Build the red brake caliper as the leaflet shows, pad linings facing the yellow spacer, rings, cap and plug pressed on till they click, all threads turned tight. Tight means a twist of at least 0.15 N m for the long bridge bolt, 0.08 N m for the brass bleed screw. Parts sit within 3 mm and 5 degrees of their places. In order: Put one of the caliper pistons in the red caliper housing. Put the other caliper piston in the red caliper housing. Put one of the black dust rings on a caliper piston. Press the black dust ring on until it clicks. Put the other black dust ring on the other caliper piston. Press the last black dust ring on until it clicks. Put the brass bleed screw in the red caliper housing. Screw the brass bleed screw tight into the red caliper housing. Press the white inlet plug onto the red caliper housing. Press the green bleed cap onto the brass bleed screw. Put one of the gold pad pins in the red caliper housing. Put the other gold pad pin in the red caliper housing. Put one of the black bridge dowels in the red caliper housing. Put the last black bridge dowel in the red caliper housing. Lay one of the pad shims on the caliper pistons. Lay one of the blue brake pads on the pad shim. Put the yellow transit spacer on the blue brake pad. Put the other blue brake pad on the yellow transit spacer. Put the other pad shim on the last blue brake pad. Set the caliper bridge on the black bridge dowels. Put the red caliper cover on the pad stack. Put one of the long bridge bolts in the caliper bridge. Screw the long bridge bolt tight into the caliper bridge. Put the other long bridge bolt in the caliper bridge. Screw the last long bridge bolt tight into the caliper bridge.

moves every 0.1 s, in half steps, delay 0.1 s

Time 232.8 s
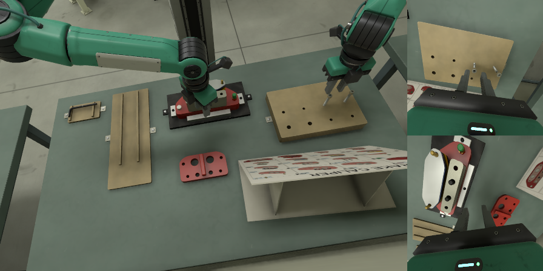C563 R481656345500600501574500432032e393568349 L583657363500600500599500513027e626561435

R491534406498418500500
R489542406498418500500
R490546410500422498500
R490548422500434498500
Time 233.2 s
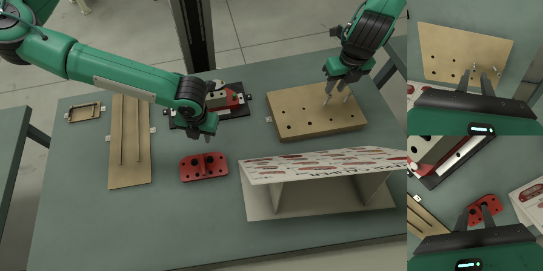C563 R479665324500600501599500486032e397571349 L583657363500600500599500513027e626561435

R492546440498448500500
R495538464498466500500
R497526486498484500500
R500510498498494500500
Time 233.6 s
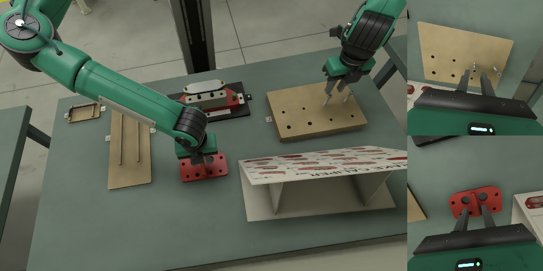C563 R478674315500600501599500513032e401576349 L583657363500600500599500513027e626561435

R498502500
hold
hold
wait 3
R500506502
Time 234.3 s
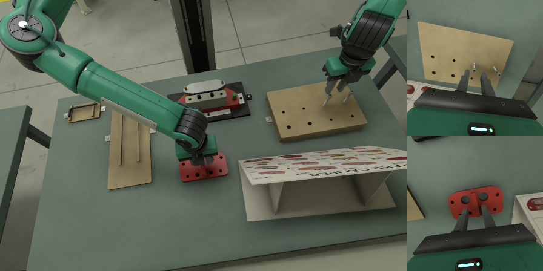C563 R478674315500600500599500514032e402577349 L583657363500600500599500513027e626561435

R500516502502500498500
R500526502
R498530500500498500500
R498526500
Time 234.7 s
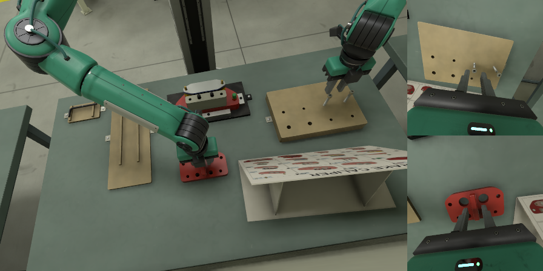C563 R478678315501600501599499514032e403579350 L583657363500600500599500513027e626561435

R498518502
hold
R498500502
R498498500500500500468
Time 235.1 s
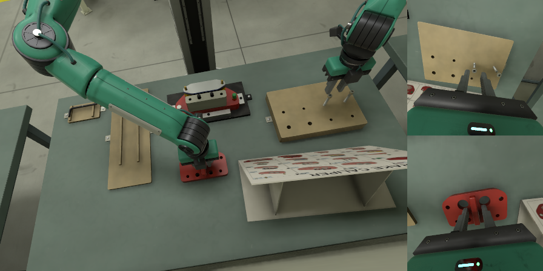C563 R478682315500600501599500515032e404582350 L583657363500600500599500513027e626561435

hold
hold
hold
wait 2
R498484502e502488498
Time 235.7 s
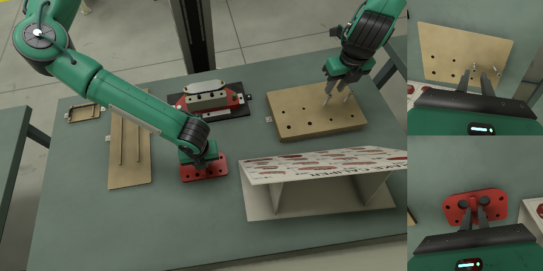C563 R478682315500600501599500514014e404582350 L583657363500600500599500513027e626561435

R499466504
R501438516
R501416536
R501408557
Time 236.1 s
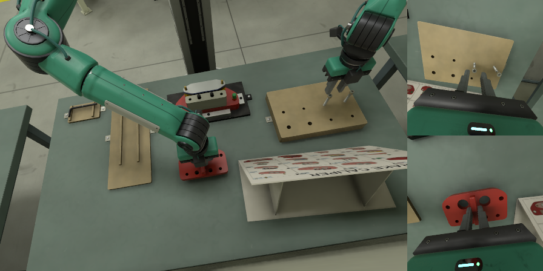C563 R479676316500600501599500514014e402577349 L583657362500600500599500513027e626561435

R503416573
R503426583500502500500
R503434587
R505440593
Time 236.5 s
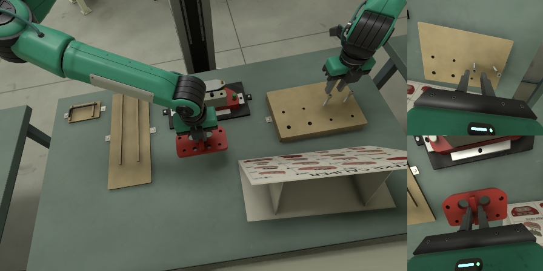C563 R479659331500600500599500514014e395567349 L583657363500600500599500513027e626561435

R505444595e494472499
R506452601500500500500e502474498
R507460603e505480497
R505470605e514494497
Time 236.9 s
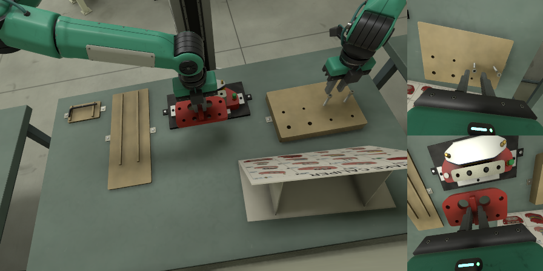C563 R480648351500600500599500513014e393561349 L583657363500600500599500513027e626561435

R505482603500500500500e520502496
R503506587e522514496
R503524565e526522497
R502526538
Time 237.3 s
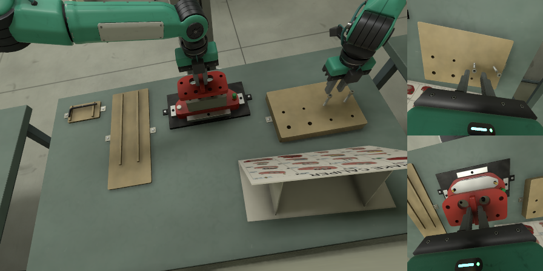C563 R482646373500600500599500513014e398562348 L583657363500600500599500513027e626561435

R499522516
R497510505
R496500503
hold
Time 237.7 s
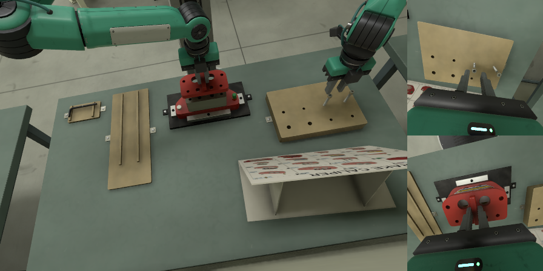C563 R482650376500600501599500513014e399565348 L583657363500600500599500513027e626561435

hold
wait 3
R498500502
R498506502
R498510500
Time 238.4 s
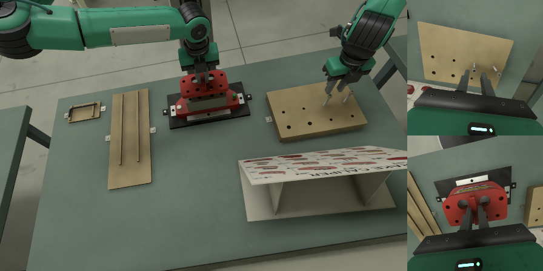C563 R482651376500600501599500513014e399565348 L583657363500600500599500513027e626561435

R498510500
R498514502
R496516503
R496514503
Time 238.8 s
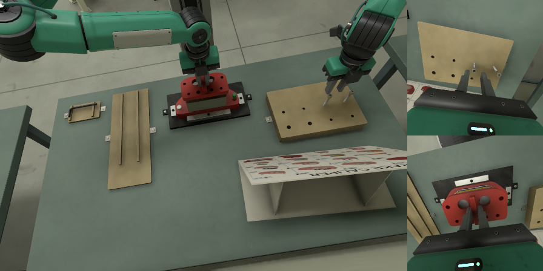C563 R482654376500600501599500513014e399567348 L583657363500600500599500513027e626561435

R498508500
R498502502
R498498502
hold
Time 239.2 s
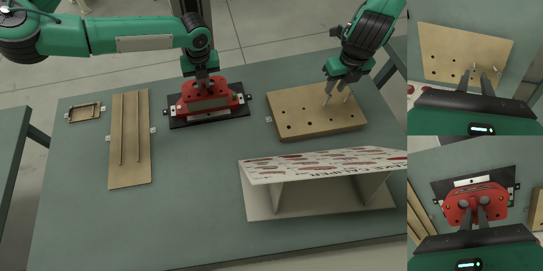C563 R482657376500600500599500513014e399569348 L583657363500600500599500513027e626561435

hold
R498500502500500500510
hold
hold
hold
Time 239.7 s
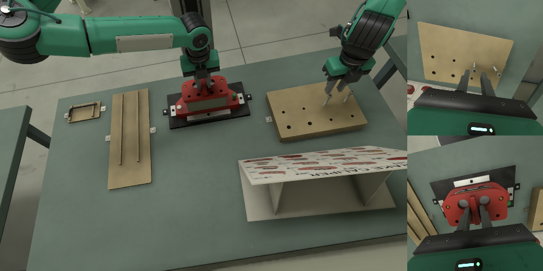C563 R482657376500600500599500513024e400569348 L583657363500600500599500513027e626561435

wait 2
L496504501
L496512499500498500500
L498520498
L498524498
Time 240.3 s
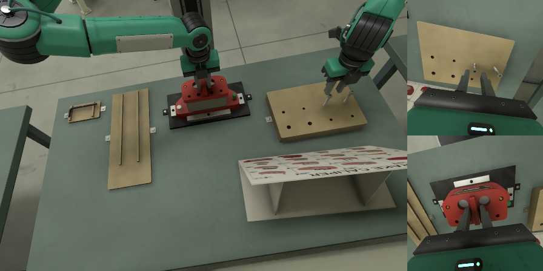C563 R482657376500600500599500513024e400569348 L582659362500600500599500514027e626562434

L498522500
L498514502
L498504502
hold
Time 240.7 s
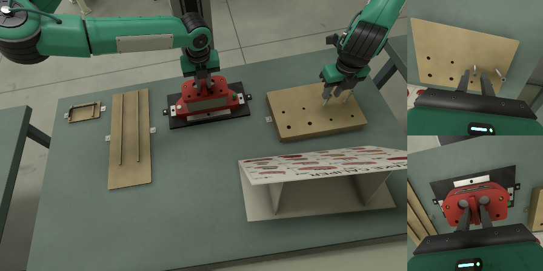C563 R482657376500600500599500513024e400569348 L583664362499600500599501514027e625564433

L498498500498500500473
hold
hold
hold
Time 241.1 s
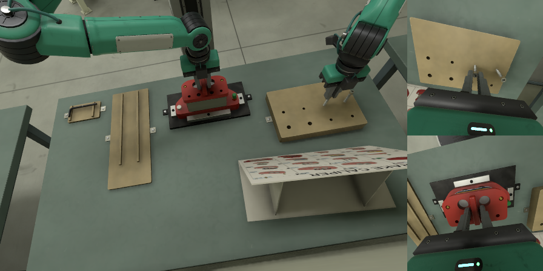C563 R482657376500600500599500513024e400569348 L582664362499600499599501514011e625564433

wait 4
L496496503
hold
hold
hold
R498484500 L498484500
R496470501 L498468500
R492458502 L496448501
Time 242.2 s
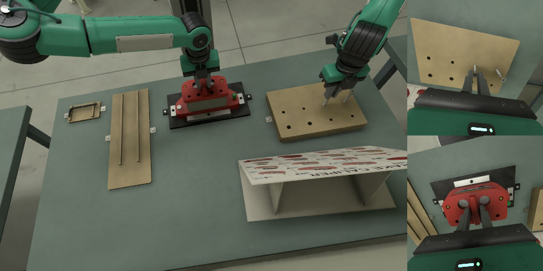C563 R482656376500600500599500513024e399568348 L582662362499600499599501514011e625564433

R484452499 L494436501500496500500
R455458491 L478438502500478500500
R427470482 L456450503502458500500
R408480478e402472528 L435456501502440498500e488484470
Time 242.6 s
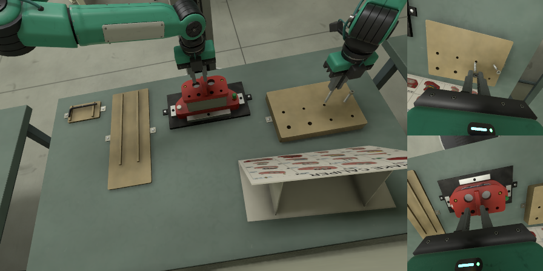C563 R476646375500600500599500513024e388561350 L580650362499600499597501525011e626559435

R397486476e393472538 L423462501500426500500e482486461
R395492474e391480547 L421468504500420500500
R395494474e393482554 L420470506500418500500
R395496476 L420472506500420500500
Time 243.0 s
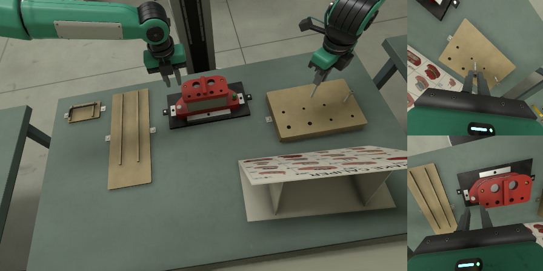C563 R457644370501600500599499513024e370557357 L566643362500600500575500567011e623556429

R395498476 L421474504498420500500
R397500476 L423476503498418500500
R397502476 L421478504500418502500
R397504476 L424480505500420502500e461496449
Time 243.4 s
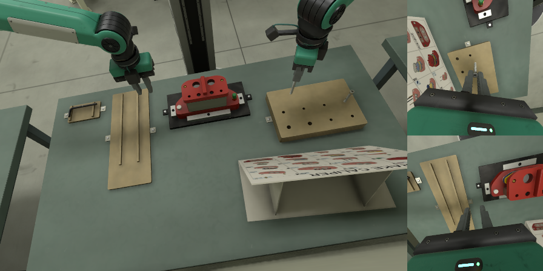C563 R434644364501600500599499513024e348555372 L549637363501600499523501597011e618556420

R397506476 L424480505500420500500
R397510476 L421480504500420500500
R401514477 L422482506500420500500
R414516481 L424484505500420500500
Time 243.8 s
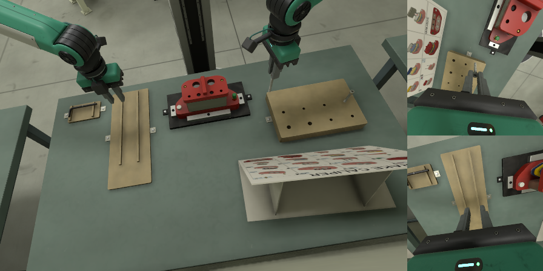C563 R412646358501600500599499513024e332556391 L532633364501600500464500593011e609555410

R434518485 L425484505498420500500
R457518490 L425486505498420500500e448500455
R479516496e500496500 L425486505500418502500e446498454
R494508499 L425488505500418502500
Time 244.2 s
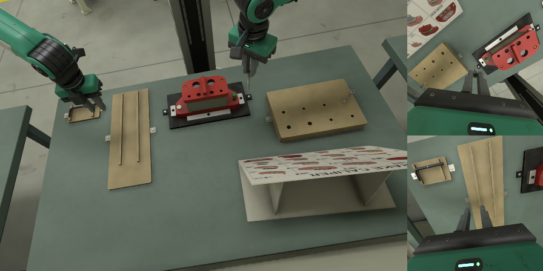C563 R397650354501600500599499513024e326557401 L515630365501600500418501557011e599556400

R500500500 L424490505500420500500
L424490505500420500500
L424490505500418500500
L426494507498420500500
